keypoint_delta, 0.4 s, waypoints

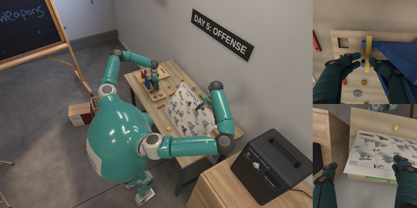R 304 904 707, 0 100 0, -63 0 78, 126, tips 0 -75 146, 12 74 147, -12 74 147. L -23 1125 1195, 1 100 -1, -45 1 89, 18, tips 0 18 145, 12 -17 146, -12 -17 146. Base. Camera 1204, 0 75 66, 100 1 0

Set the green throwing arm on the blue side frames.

R501501500499500500499500500m500500500 L525456481497500503501500495t500500500i500499501m500499500 B500500500
